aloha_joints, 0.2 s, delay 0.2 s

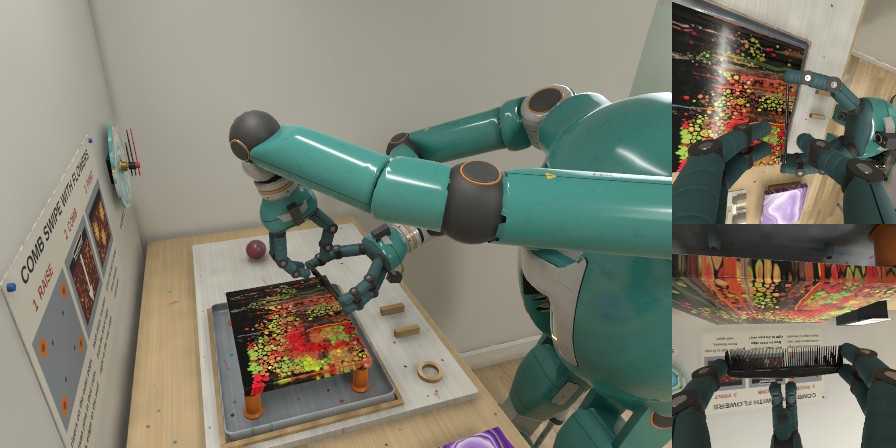R joints 64 47 -75 128 -8 -72 -5, 498 -26 158, 88 35 -33, -37 93 -1, 116, tips 0 -68 146, 12 65 147, -12 65 147. L joints 101 14 -58 34 -85 107 -116, 529 -18 209, -32 -13 -94, -88 -34 34, 25, tips 0 22 145, 12 -21 146, -12 -20 146. Torso joints 475. Base. Camera 558 630 613, -9 -88 -46, -99 10 1
[1.762, 0.253, -1.012, 0.588, -1.479, 1.869, -2.032, 0.20, 0.000, 0.022, 0.145, 0.012, -0.021, 0.146, -0.012, -0.020, 0.146, 1.123, 0.824, -1.303, 2.236, -0.145, -1.256, -0.084, 0.92, 0.000, -0.068, 0.146, 0.012, 0.065, 0.147, -0.012, 0.065, 0.147, 0.475, 0.000, 0.000, 0.000]

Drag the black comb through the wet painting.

[1.663, 0.315, -1.010, 0.794, -1.474, 1.820, -1.916, 0.12, 0.000, 0.016, 0.145, 0.012, -0.015, 0.146, -0.012, -0.015, 0.146, 1.123, 0.824, -1.303, 2.236, -0.144, -1.257, -0.084, 0.80, 0.000, -0.053, 0.149, 0.012, 0.055, 0.149, -0.012, 0.053, 0.149, 0.475, 0.000, 0.000, 0.000]
